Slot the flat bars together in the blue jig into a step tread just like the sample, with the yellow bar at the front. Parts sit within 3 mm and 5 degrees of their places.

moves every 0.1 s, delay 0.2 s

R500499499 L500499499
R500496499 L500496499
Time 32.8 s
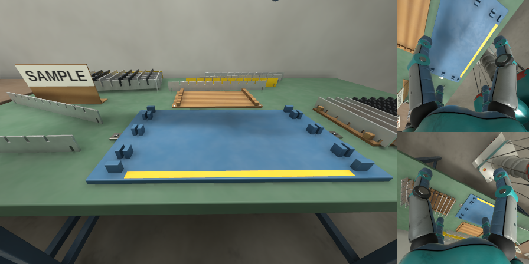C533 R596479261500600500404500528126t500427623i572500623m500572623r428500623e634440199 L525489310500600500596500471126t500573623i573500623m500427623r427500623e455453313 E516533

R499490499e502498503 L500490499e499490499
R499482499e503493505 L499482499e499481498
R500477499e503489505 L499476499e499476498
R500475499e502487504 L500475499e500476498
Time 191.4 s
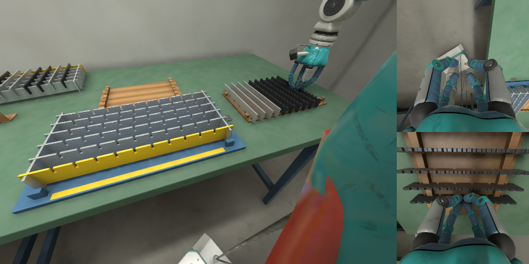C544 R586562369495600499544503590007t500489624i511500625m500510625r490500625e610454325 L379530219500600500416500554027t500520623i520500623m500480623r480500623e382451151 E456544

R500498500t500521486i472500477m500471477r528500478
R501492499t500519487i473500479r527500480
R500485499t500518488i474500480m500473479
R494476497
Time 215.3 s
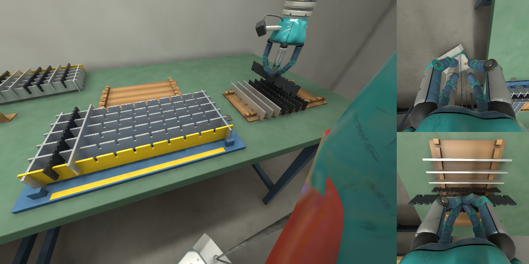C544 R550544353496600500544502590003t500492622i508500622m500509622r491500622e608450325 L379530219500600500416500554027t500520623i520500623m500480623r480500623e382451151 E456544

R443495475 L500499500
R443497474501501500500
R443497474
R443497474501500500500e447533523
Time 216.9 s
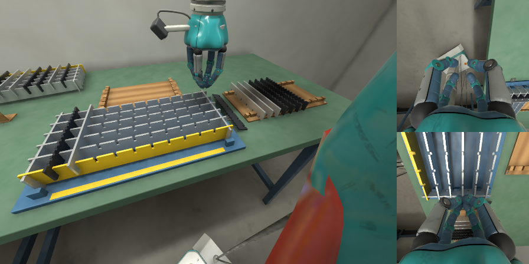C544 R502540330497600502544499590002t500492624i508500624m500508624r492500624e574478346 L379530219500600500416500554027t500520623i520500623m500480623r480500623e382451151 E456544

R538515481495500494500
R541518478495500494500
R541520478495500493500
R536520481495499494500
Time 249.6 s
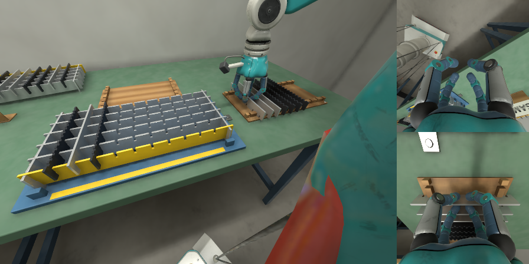C544 R537562351505600501545497589018t500485623i516500623m500516623r484500623e597474337 L379530220500600500410500456027t500521623i520500623m500480623r480500623e384441157 E456544

R500499500t500506500i495500500m500495500r505500500
Rt500500499i495500500m500499500r503500500
Rt500505497i494500497m500493497r506500497
Rt500513492i484500490m500482489r517500489
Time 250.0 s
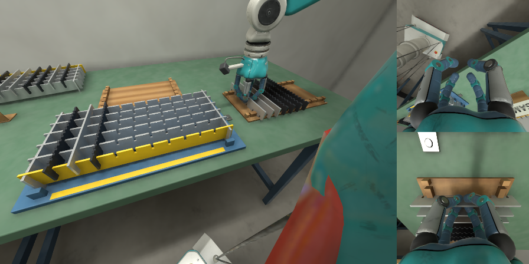C544 R537563351505600501545497589007t500491624i511500624m500511624r489500624e597474337 L379530220500600500410500456027t500521623i520500623m500480623r480500623e384441157 E456544

Rt500520487i476500481m500474481r526500481
Rt500521486i474500479m500472478r527500479
R501497499m500473480r526500481
R501492499t500519487
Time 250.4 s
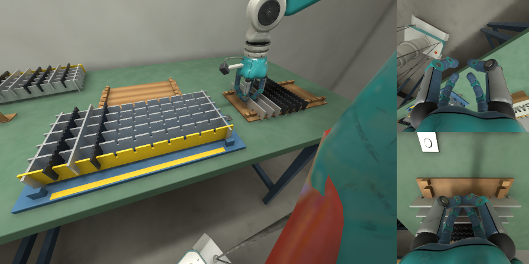C544 R537563351505600501545497589003t500492623i508500623m500509623r491500623e597474337 L379530220500600500410500456027t500521623i520500623m500480623r480500623e384441157 E456544

R499484499
R491475495501500500500
R481471490
R465472483501500501500
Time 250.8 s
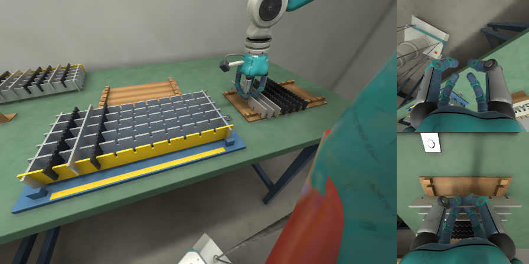C544 R536560351505600502545497589003t500493623i508500622m500509622r491500622e597472337 L379530220500600500410500456027t500521623i520500623m500480623r480500623e384441157 E456544

R452477476
R446481473501500501500
R444484472501500502500e452520517
R443487471501500502500e446518515
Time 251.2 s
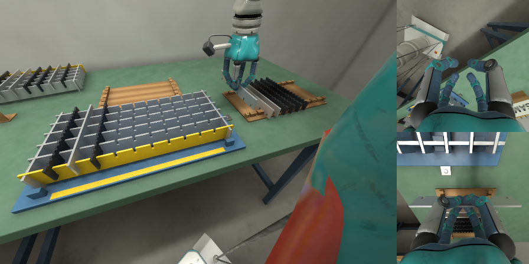C544 R523549344504600503545496589002t500493623i508500622m500509622r491500622e591474341 L379530220500600500410500456027t500521623i520500623m500480623r480500623e384441157 E456544

R443489471501500502500
R443492471501500502500
R443494471501500502500
R444496471502500502500
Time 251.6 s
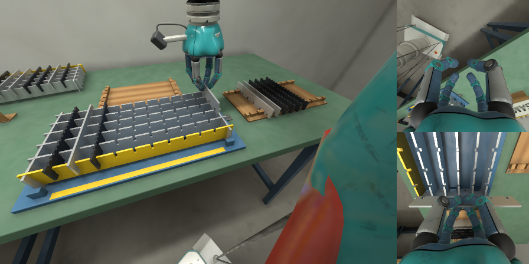C544 R498543332502600504545496589003t500493623i508500622m500509622r491500622e568482347 L379530220500600500410500456027t500521623i520500623m500480623r480500623e384441157 E456544

R445498472502500502500
R452501476501500502500
R462504480501500502500
R475507486
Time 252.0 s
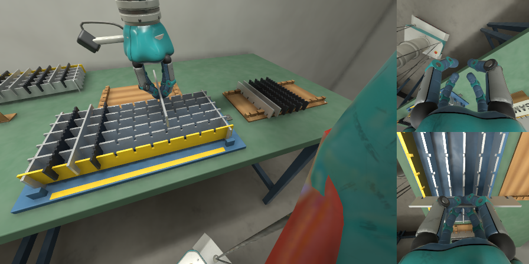C544 R474542319499600506545495589003t500493623i508500622m500509622r491500622e541489345 L379530220500600500410500456027t500521623i520500623m500480623r480500623e384441157 E456544

R486508492
R495505497
hold
hold
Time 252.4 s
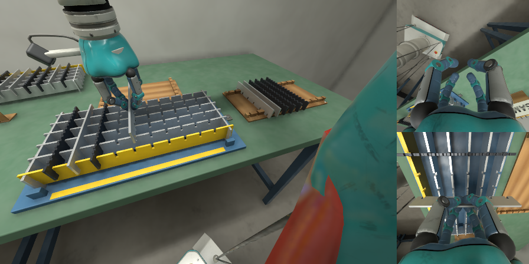C544 R461545313498600507545495589003t500493623i508500622m500509622r491500622e528491341 L379530220500600500410500456027t500521623i520500623m500480623r480500623e384441157 E456544

hold
R500499499
R500499497
R500499495499501500500
R500499494
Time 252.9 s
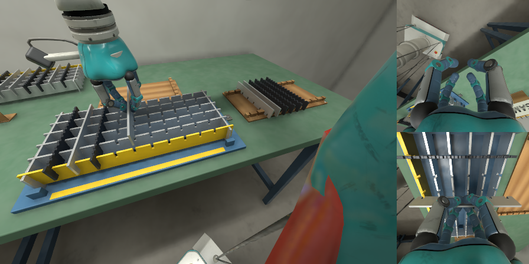C544 R461546313498600507545495589003t500493623i508500622m500509622r491500622e528492341 L379530220500600500410500456027t500521623i520500623m500480623r480500623e384441157 E456544

R499501496
R499503498
R500504499
R500504500
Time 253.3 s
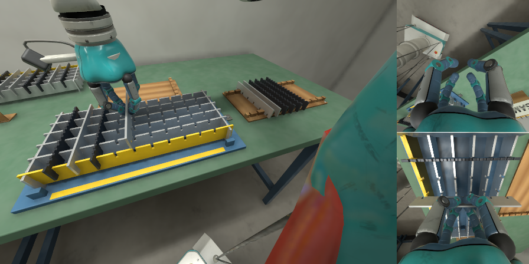C544 R461546311498600506546496589003t500493623i508500622m500509622r491500622e527493340 L379530220500600500410500456027t500521623i520500623m500480623r480500623e384441157 E456544

R500504500
R503503499
R505503498
R503502499
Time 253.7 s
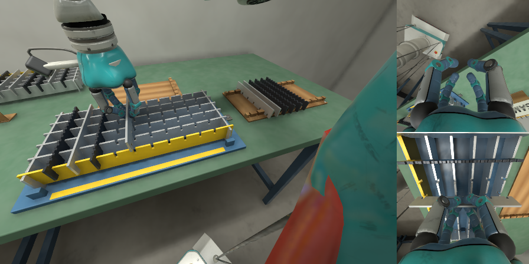C544 R460549311498600506546496589003t500493623i508500622m500509622r491500622e527494340 L379530220500600500410500456027t500521623i520500623m500480623r480500623e384441157 E456544

R499502500
R497502500
R500502500
R503502499
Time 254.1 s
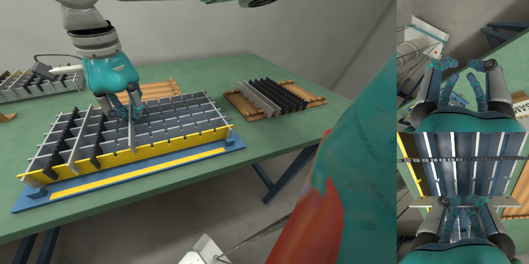C544 R461550311498600506546496589002t500493623i508500622m500509622r491500622e528495340 L379530220500600500410500456027t500521623i520500623m500480623r480500623e384441157 E456544

R502502499
R500502500
R497502500
R499502500499500500500
